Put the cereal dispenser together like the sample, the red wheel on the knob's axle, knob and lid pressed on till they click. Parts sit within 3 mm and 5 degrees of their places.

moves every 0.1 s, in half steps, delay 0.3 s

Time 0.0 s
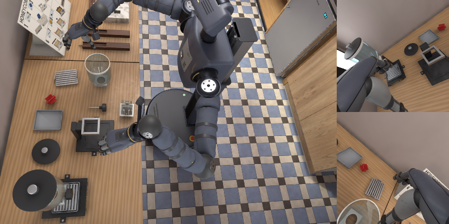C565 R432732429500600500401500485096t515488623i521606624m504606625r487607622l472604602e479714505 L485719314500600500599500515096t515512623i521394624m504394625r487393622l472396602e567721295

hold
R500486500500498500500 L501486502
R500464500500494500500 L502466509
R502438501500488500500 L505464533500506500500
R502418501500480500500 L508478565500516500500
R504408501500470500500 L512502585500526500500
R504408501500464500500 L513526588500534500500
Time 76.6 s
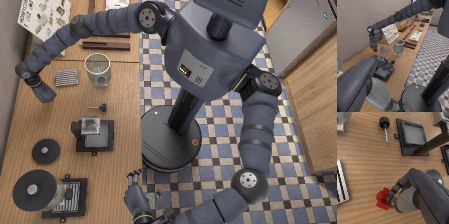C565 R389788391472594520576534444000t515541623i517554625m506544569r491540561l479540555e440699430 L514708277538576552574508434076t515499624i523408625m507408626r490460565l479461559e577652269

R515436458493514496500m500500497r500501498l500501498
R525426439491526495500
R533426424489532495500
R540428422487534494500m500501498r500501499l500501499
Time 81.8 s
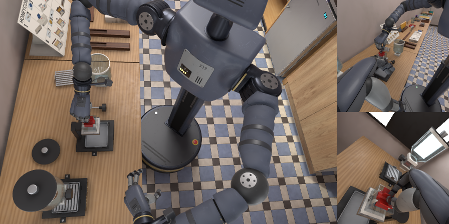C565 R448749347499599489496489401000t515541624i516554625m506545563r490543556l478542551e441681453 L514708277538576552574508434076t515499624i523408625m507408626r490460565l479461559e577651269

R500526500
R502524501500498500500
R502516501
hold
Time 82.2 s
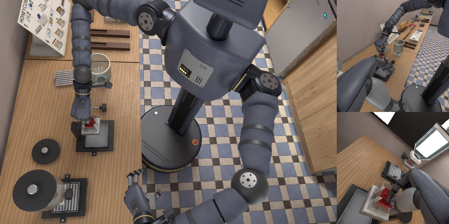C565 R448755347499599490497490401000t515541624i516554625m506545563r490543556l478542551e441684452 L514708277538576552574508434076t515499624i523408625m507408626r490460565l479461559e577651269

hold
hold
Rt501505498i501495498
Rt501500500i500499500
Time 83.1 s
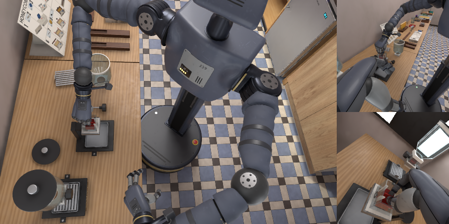C565 R449757347499599490498490401000t515539624i516556625m506545563r490543556l478542551e441685451 L514708277538576552574508434076t515499624i523408625m507408626r490460565l479461559e577651269

Rt500498501
R500492500t500497501i499503500
R500476500
R500460500t500497500
R500452500i500500501m500500502r500499502l500499501
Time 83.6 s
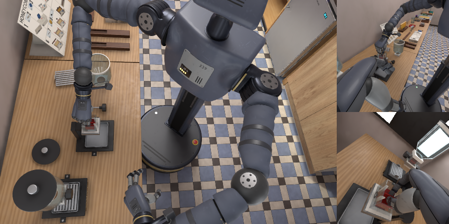C565 R449756347500599490498490401000t515539624i516556625m506545563r490543556l478542551e441685451 L514708277538576552574508434076t515499624i523408625m507408626r490460565l479461559e577651269

R500456500m500498504r500498503l500498504
R500468500m500499507r500497504l501497504
R500480500m500500504r500499506l501499505
Ri500500499m500500502
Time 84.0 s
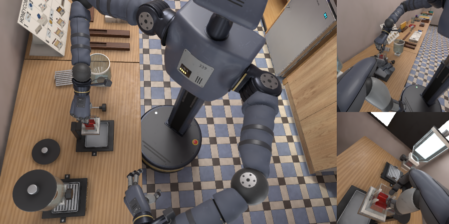C565 R449748347499599490498490401000t515536624i516558626m506544565r490542558l478541552e440680453 L514708277538576552574508433076t515499624i523408625m507408626r490460565l479461559e577651269

R500498500m500500502r500500504l500500503
Ri500501500
Rm500500502r500500502l500500502
R510496503t500490500i499510500m500500502
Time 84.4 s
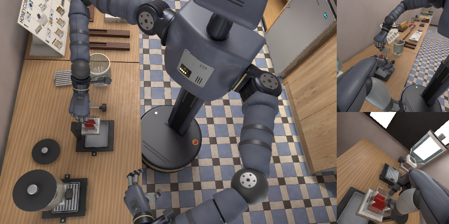C565 R448745347499599490498490401000t515536624i516557625m507543570r490540564l478539558e440679453 L514708277538576552574508433076t515499624i523408625m507408626r490460565l479461559e577651269

R524486509501500502500t500482500i499517500m500500502r500500501l501500501
R546496520503500509500t500477500i499523500m500500502
R569520535504498520500
R578544546504496528500m500500501
R569558554503496530500
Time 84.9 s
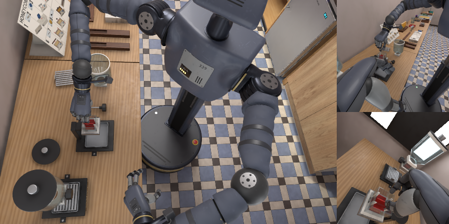C565 R452743348498599490498490401019t515523624i515571626m507543573r490541566l479539559e441678454 L514708277538576552574508434076t515499624i523408625m507408626r490460565l479461559e577651269

R551568561503498532500
R530574566503498532500
R513578569503496532500
R496578570505496533500
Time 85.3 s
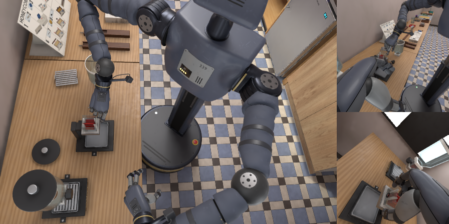C565 R466753359479597493502493400038t515511624i515583625m507543574r490540566l479539559e445685458 L514708277538576552574508434076t515499624i523408625m507408626r490460565l479461559e577651269

R482578568505496533500
R468576566503498532500e522516517
R464572556502498530500e517518511
R466564542501498523500
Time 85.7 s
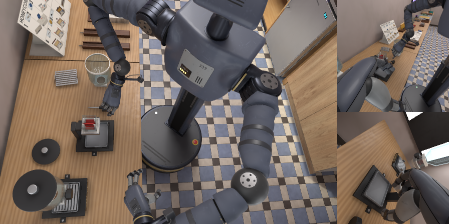C565 R467770374457590495505497400038t515510624i515583625m507543574r490540566l479539559e451690463 L514708277538576552574508434076t515499624i523408625m507408626r490460565l479461559e577651269

R475550528502498515500
R485538516
R494522507501500502500
R498508501
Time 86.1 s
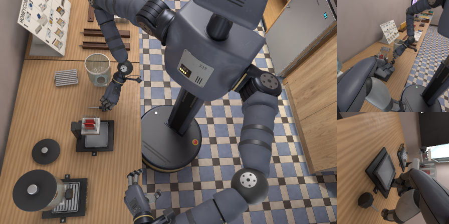C565 R459784385440580495507499400038t515510624i515583625m507543574r490540566l479539559e455694465 L514708277538576552574508434076t515499624i523408625m507408626r490460565l479461559e577652269

hold
hold
R500500500
R501510498
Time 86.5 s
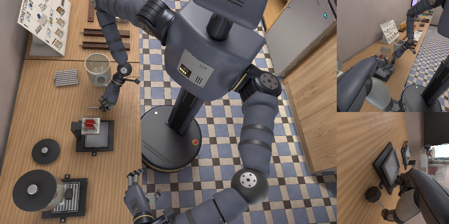C565 R458788386439579496507500400038t515510624i515583625m507543574r490540566l479539559e456695465 L514708277538576552574508434076t515499624i523408625m507408626r490460565l479461559e577652269

R503530497
R503544497
R501550498
R500546500
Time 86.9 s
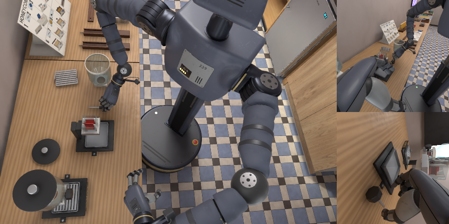C565 R458791386439579496507500400038t515510624i515583625m507543574r490540566l479539559e457698465 L514708277538576552574508434076t515499624i523408625m507408626r490460565l479461559e577652269

R502536501
R502522501
R500510500
R500502500
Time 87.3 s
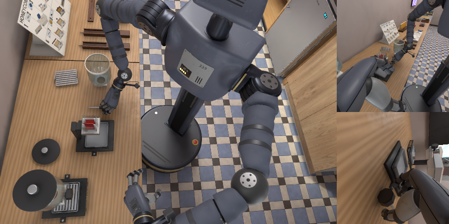C565 R458801386439579496507500400038t515510624i515583625m507543574r490540566l479539559e461705463 L514708277538576552574508434076t515499624i523408625m507408626r490460565l479461559e577652269

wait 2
Rt500510500i500492500
Rt500513500i500488500
Rt500512500i500488500
Rt500510500i500488500
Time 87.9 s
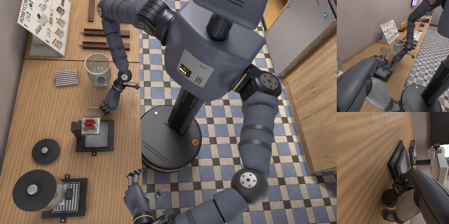C565 R458802386439579496507500400037t515511624i515583625m507543574r490540566l479539559e462705463 L514708277538576552574508434076t515499624i523408625m507408626r490460565l479461559e577652269

Rt500506499i501490498
Rt502526492i504472490m500500498r500500497l500500498
Rt505543481i508457479m500500497
Rt506549476i509455475m500500497r500500497l501500497
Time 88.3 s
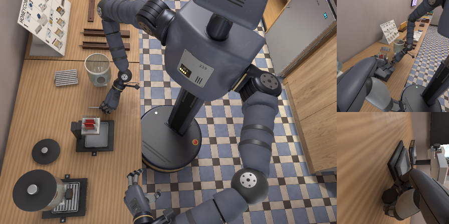C565 R458802386439579496507500400022t515521625i514573626m507543574r490540566l479539559e462705463 L514708277538576552574508434076t515499624i523408625m507408626r490460565l479461559e577652269

R500488500t507551475i510453474m500500497r500500497
R500468500i509451473m500500497r500500497l501501498
R500458500t505545477i510448472m500500497r500500497l500500498
R500462500t505542479i511445471m500500497r500500497l500500498
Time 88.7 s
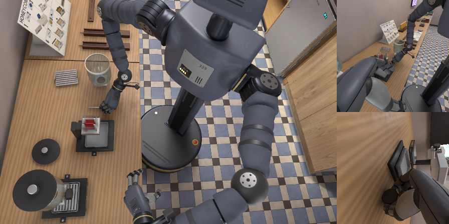C565 R458802386439579496507500400019t515524624i515572625m507543571r490540563l479539557e461705463 L514708277538576552574508433076t515499624i523408625m507408626r490460565l479461559e577652269

R500472500
Rt504540480m500500497r500501497l500501498
hold
hold
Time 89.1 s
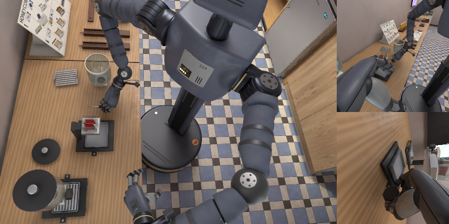C565 R458794386439579496507500400017t516528623i514577625m507544567r490540559l479540554e458699465 L514708277538576552574508434076t515499624i523408625m507408626r490460565l479461559e577652269

R505478497501498502500m500501498r499501499l500501499
R514454494505498506500
R532434483511498512500
R553426470518498518500i511444471r500501499l500501499e504522487
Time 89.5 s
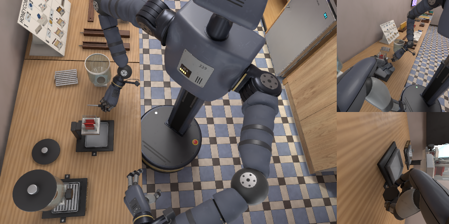C565 R458793386439579496507500400017t516528623i514577624m507544565r490541557l479541552e458699465 L514708277538576552574508434076t515499624i523408625m507408626r490460565l479461559e577652269

R566428455521496521500
R572436442521496519500
R570444433524498509500
R565448423526500497500
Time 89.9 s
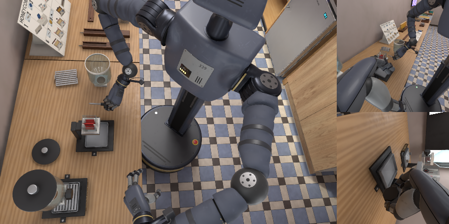C565 R466778381431573502508510401018t516528623i514577624m507545563r490542556l478542551e459703463 L514708277538576552574508433076t515499624i523408625m507408626r490460565l479461559e577651269

R557452415525502487500
R545458411524502482500
R521474416522502484500e524558384
R498490430516502488500
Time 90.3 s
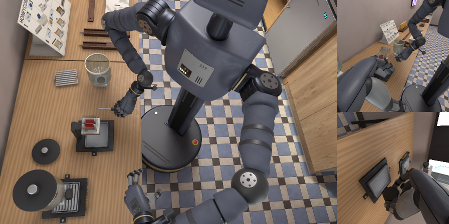C565 R480766367429569513509528404018t516528623i514577624m507545563r490542556l478542551e470724447 L514708277538576552574508433076t515499624i523408625m507408626r490460565l479461559e577651269

R481502459511502493500
R474508484t503540480r500501500
R482506497
hold
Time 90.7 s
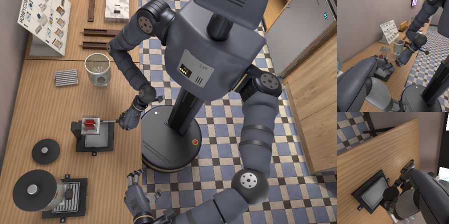C565 R484762351437574525511540409018t516528623i514577624m507545563r490542556l478542551e473733428 L514708277538576552574508433076t515499624i523408625m507408626r490460565l479461559e577651269

R499500502
R500500500
hold
R496500501494502505500
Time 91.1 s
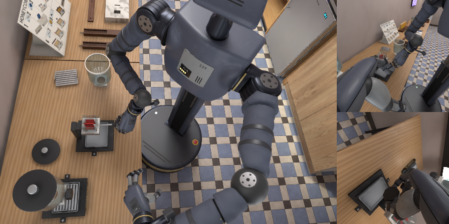C565 R481763350438574525511541409017t514528623i515577624m507545563r490543556l478542551e472732428 L514708277538576552574508433076t515499624i523408625m507408626r490460565l479461559e577651269

R489502501491502508500
R487502502494502505500
R485500502498502501500
R484500497
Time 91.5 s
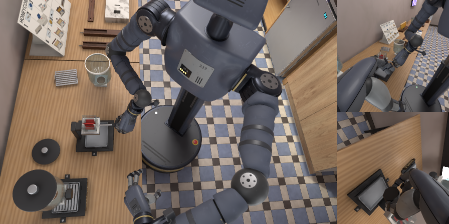C565 R480763350436573524510539408017t514528623i515577624m507545563r490543556l478542551e472732429 L514708277538576552574508434076t515499624i523408625m507408626r490460565l479461559e577651269

R484500497
R484500499
R485500500
R492500500
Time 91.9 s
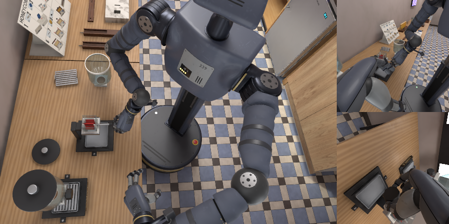C565 R477763350435573523508537407017t514528623i515577624m507545563r490543556l478542551e470730430 L514708277538576552574508434076t515499624i523408625m507408626r490460565l479461559e577651269

hold
hold
R482498499
R463498497
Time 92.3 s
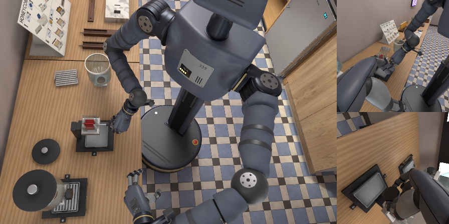C565 R474764350435573523508537407017t514528623i515577624m507545563r490543556l478542551e469730431 L514708277538576552574508434076t515499624i523408625m507408626r490460565l479461559e577651269

R452498498
R457500498
R463500497
R471500498
